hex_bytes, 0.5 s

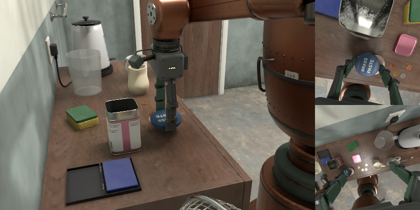R -150 52 904, 0 100 0, -26 0 97, 138. L 9 346 703, -3 99 10, -26 -10 96, 83. Camera 397, -1 41 91, 100 3 0

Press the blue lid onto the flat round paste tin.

8008008008008008000008018F28587E77FC8007C3
